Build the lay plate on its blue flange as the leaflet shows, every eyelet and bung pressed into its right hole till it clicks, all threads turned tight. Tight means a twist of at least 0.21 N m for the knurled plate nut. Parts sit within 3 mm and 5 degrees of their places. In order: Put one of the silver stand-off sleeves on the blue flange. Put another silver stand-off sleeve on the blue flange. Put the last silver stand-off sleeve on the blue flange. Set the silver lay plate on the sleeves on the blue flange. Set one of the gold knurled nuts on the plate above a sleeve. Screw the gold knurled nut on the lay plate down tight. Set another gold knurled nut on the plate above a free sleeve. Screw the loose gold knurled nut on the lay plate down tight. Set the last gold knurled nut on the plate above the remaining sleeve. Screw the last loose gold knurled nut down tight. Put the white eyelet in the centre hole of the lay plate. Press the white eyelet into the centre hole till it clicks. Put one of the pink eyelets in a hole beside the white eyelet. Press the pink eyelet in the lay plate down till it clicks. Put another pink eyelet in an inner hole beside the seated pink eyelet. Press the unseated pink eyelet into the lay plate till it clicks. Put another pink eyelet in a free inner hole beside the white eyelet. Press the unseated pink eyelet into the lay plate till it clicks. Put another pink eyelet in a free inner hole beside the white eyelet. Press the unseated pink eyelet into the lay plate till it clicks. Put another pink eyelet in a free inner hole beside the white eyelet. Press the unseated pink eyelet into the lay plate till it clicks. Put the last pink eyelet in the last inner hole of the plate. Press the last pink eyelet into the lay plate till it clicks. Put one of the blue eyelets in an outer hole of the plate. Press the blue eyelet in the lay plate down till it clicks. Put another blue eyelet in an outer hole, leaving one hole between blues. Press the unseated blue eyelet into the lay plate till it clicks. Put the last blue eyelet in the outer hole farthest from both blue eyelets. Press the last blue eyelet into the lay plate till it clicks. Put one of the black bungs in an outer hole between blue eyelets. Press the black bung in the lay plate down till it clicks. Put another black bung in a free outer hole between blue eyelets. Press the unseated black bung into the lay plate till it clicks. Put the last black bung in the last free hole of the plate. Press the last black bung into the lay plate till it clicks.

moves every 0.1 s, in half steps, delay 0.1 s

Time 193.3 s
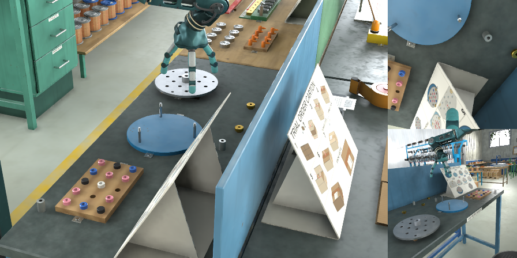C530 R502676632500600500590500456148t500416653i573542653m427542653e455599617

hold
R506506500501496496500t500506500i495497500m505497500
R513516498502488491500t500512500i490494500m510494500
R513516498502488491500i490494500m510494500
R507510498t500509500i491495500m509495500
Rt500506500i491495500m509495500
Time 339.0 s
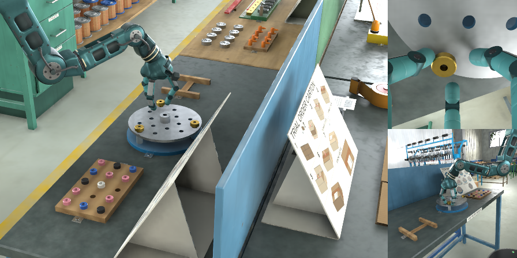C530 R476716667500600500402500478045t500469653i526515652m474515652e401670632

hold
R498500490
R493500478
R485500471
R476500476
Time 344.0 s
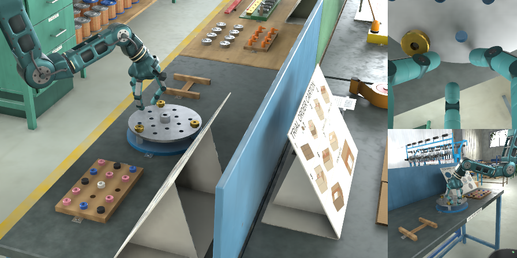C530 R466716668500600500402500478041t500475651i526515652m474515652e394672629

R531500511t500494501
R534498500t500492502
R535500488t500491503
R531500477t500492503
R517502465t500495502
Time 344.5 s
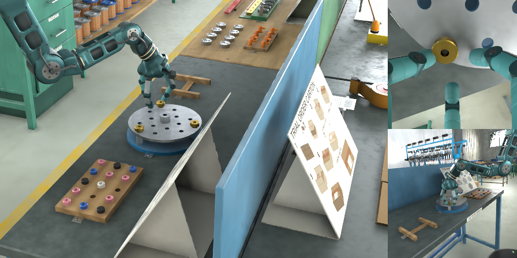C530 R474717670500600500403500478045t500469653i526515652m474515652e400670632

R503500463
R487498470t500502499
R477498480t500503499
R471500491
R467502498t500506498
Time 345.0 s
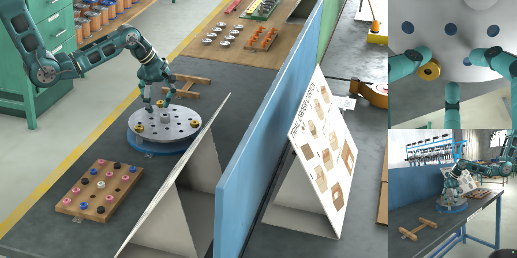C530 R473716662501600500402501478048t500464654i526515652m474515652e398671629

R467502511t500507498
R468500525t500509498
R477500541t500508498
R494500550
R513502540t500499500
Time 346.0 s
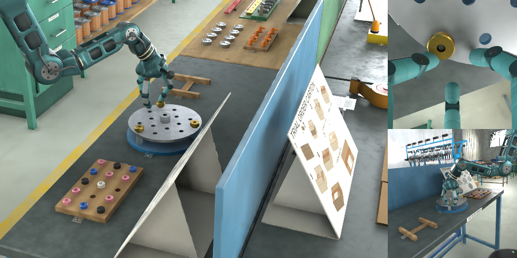C530 R471717671500600500402500478041t500474651i526515652m474515652e399671632

R524500500t500496501
R528502480t500500501
R522504471500492500500t500502499
R510500485500482500500t500502499
R501498496500482500500
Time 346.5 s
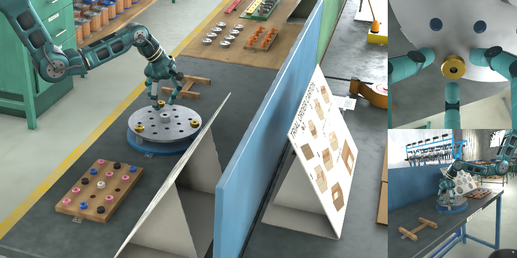C530 R478717668500600500403500475045t500469653i526515652m474515652e404669633

hold
hold
hold
hold
R500500500
hold
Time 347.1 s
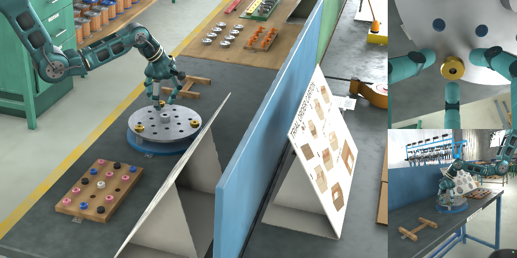C530 R478717668500600500405500469044t500470652i526515652m474515652e404669632

hold
R498500499
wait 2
R500500500
Rt500503500i497498500m503498500
Rt500504500i496498500m504498500
Rt500504500
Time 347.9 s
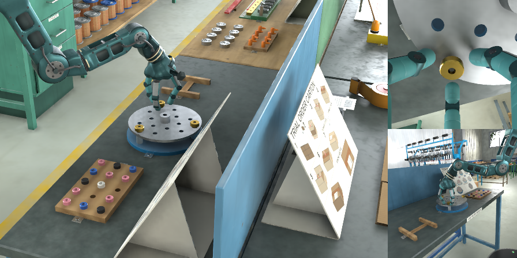C530 R478717668500600500405500469043t500470652i526515652m474515652e404669632

Rt500504500i496498500m504498500
Rt500504500i496498500m504498500
Rt500504500i496498500
Rt500504500i496498500m504498500
Rt500504500i496498500m504498500
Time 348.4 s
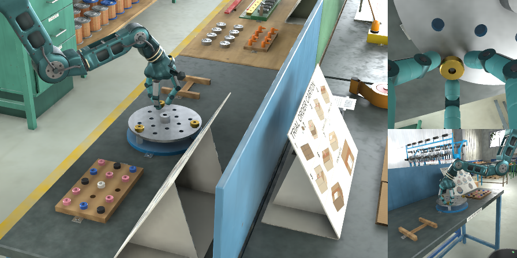C530 R478717668500600500405500469030t500477652i520512652m480512652e404669632

Rt500504500i496498500m504498500
Rt500499500i496498500m504498500
Rt500503498i496498498m503498498
Rt500519490i477487485m523487485
Rt500533480i463478468m537479468
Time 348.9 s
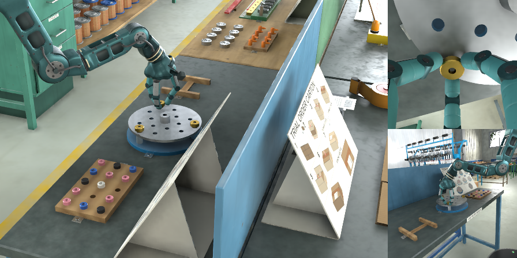C530 R478717668500600500405500469024t500478652i517510653m483510653e404669632

Rt500538473i457475457m543475458
R499498502500512500500i458476458
R497498500500548500500t500535475i459476459
R499498502500584500500
R497498503500602500500
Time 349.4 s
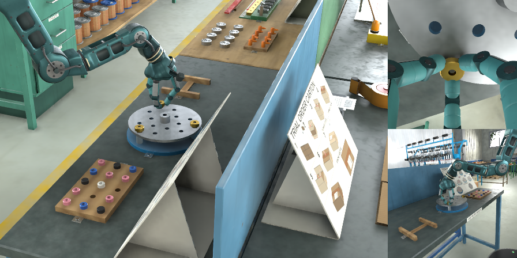C530 R478717668500600500403500475019t500482651i515508651m484509651e404669633

R497498503498606499500
R500498503498606499500
R500496503500606500500
R500496503500606500500
R500496503498606499500
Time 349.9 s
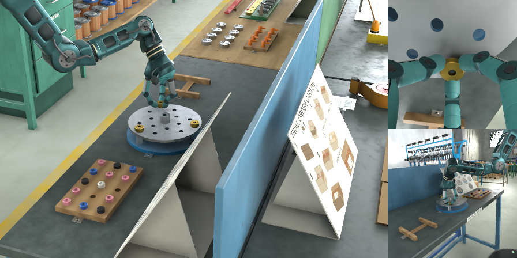C530 R478717668500600500425499566019t500482650i515508651m484509651e411664642

R502496504498606499500
R503496503498594499500
R504496501500558500500
R504496501
Ri460478461m543475458
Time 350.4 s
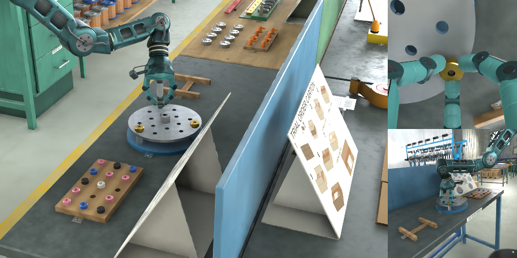C530 R478717668500600500493500600019t500483650i514508651m483510651e422656648

R504496501500504500500
Rt500524486i470484477m532481476
Rt500506497i492496496m509495496
R504494501t500499500i501500500m500500501
Rt500498500m499500500
Rt500498500i501501500m499500500
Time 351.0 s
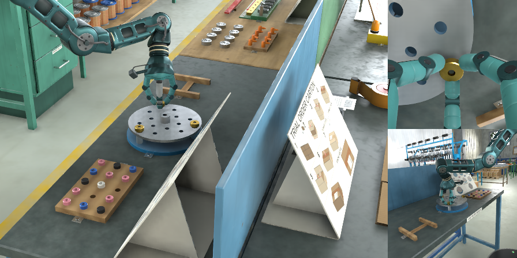C530 R478717668500600500495500600023t500481651i516509652m481511653e422655648

R504500501t500498499i501500499m499501499
Rt500498499i501501499m498501499
Rt500498500
hold
Rt500501500
Ri499499499
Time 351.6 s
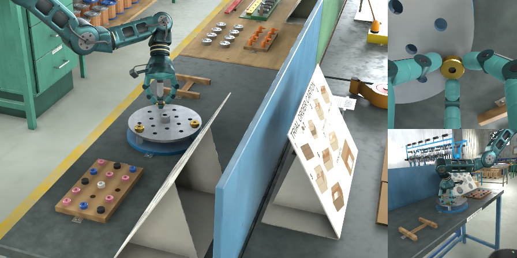C530 R478717668500600500496500600029t500477651i519511651m479512651e423655649

R498500499500490500500
R498500499500456500500
R500500500500424500500
R500500500500408500500i498499499
R498500499500406500500i499500500
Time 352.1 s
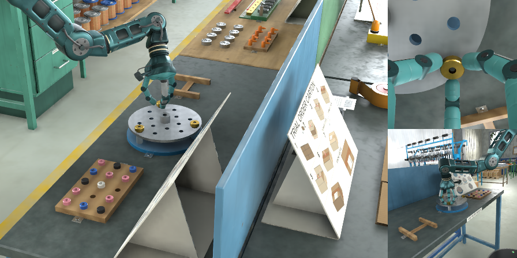C530 R478717668500600500461500592028t500478650i518511651m479512651e418658647

R498500499498408499500
R500500500498418499500
R500500500500452500500
R500500500500482500500
hold
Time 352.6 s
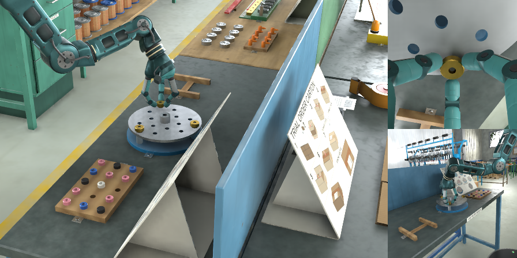C530 R478716668500600500414500551028t500478650i518511651m479512651e409665640

hold
R500500500t500499502i500500502m501499501
Rt500496502i503502502m502499501
Rt500496502
Rm504498500
Rm504498500
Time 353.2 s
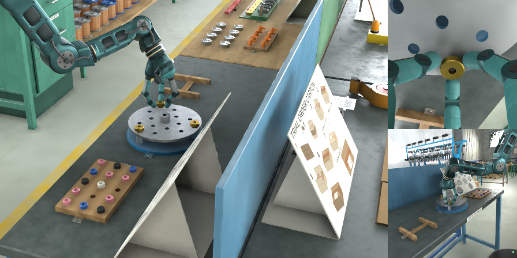C530 R478717668500600500414500551030t500475652i520512652m480511652e409666640

Rm504498500
Rt500502499i497498499m502499499
Rt500519492i477487487m522488487
Rt500532481i462478470m537479469
Rt500536476i458476460m543475457
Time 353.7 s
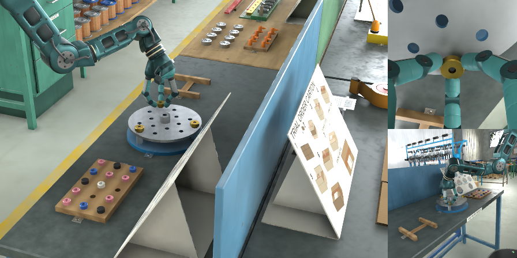C530 R478717668500600500414500551022t500480651i516509651m484509652e409666640

R500498500500514500500t500530480i462478466m540477462
R500498500500552500500t500524486i468481475m535480471
R500498500500590500500t500523487i469482477m534481473
R502498501501608498500t500526484i466481471m538478466
R503498500498600499500t500531480i463479467m541477461
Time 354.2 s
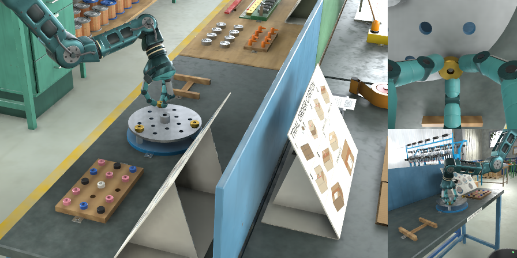C530 R478717668500600500435499576019t500481650i514508650m485509651e413663643

R502498494497562500500t500535476i462479464m540477459
R499498492499526502500t500536475m538478461
R499498492t500536476
hold
hold
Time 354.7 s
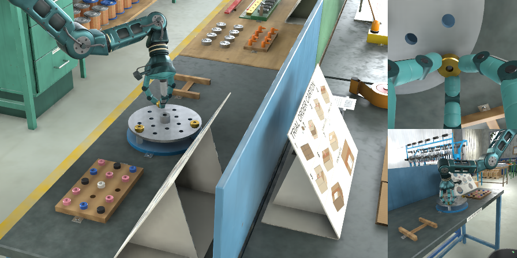C530 R478717669500600500473500596019t500478651i514508650m487507650e419658648

Rt500525486i473484480m528483478
R499496492t500506497i493496496m508496496
Rt500499500i500500501m499500500
Rt500499500i501501500
R501500493t500498500i501501500m500500499
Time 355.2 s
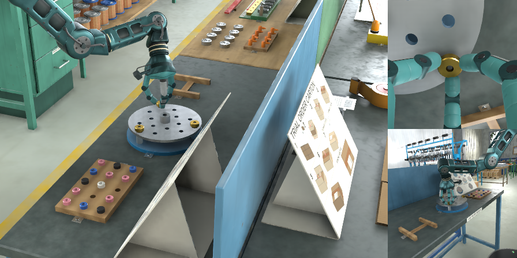C530 R478716669500600500474500597023t500477651i516509651m484509652e419658648

R500502494i500500499m501499499
Rt500499500
Rt500502500m502499499
Rt500503500i498499499m503498498
hold
R500500497500498500500
R500500497500486500500i498499499m504498498
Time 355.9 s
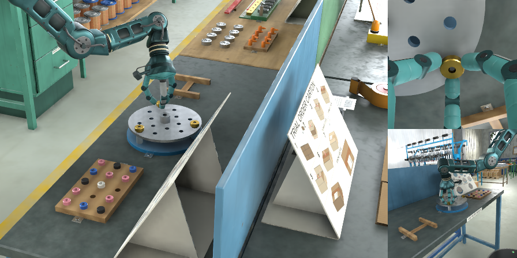C530 R478717668500600500476500597025t500478651i517510651m483510651e420658647

R498498499500472500500i498499498
R498498499500464500500
R498496499500460500500i497498498m505497498
R498496499500460500500
R500494497500464500500
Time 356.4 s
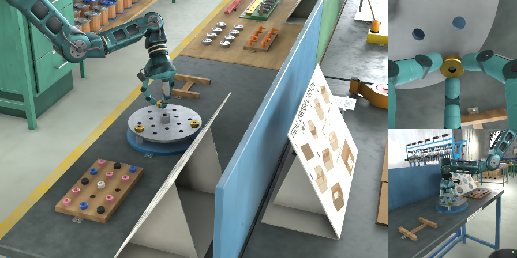C530 R478716668500600500454500589025t500478651i518510650m483510651e416660646

R500484497500476500500m505497498
R500476497
R500480500i498499500
Rt500498500i504502502m493504501
Rt500497501i506504503m491505503
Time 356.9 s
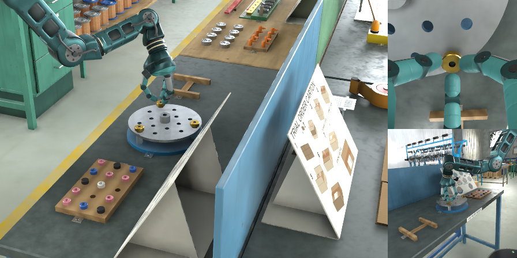C530 R478713668500600500440500580019t500478651i515509649m488507649e414662644

R500500500t500497501i507504503m491505503
R500496500t500500501i502501502m497501502
R500478500t500503499i496498499m504498498
R498458493t500516493i479488489m521488489
R487450463t500502500i497498499m503498499
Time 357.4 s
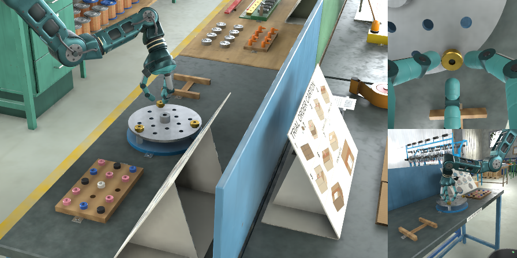C530 R478711668500600500440500580030t500476652i520512652m480511652e414662644

R474458427500502500500t500512495i485491492m515491492
R463474402500504500500t500492504i511506506m489506506
R461488392t500494503
R461496389499502502500m488507506
R461500392499502502500
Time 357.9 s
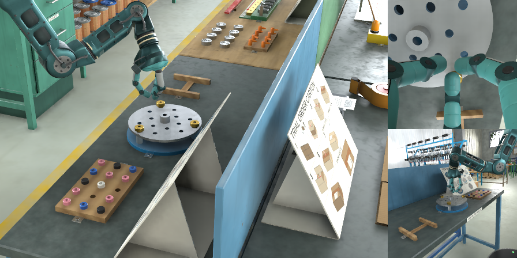C530 R473702653500600501441500581010t500484649i510506648m490506648e407668634

R463500393
R461500392497504500500
R461500392
R461500392
R462500391500502500500
